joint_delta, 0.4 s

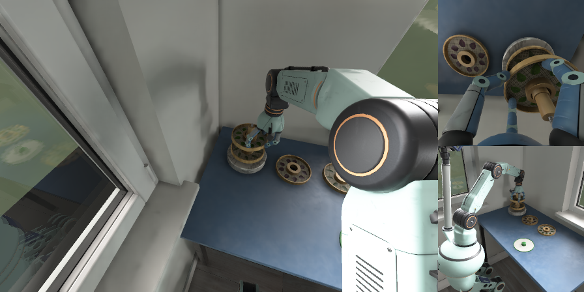R joints -17 31 72 -3 67 -43, 543 169 936, -1 0 -100, 49 87 0, 76, tips 0 -10 148, 54 35 147, -53 35 147. Torso joints 190. Base. Camera 54 229 1437, 64 16 -75, 24 -97 0

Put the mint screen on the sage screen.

R500499504501495500503t500513494i509494499m491494499 B500500500
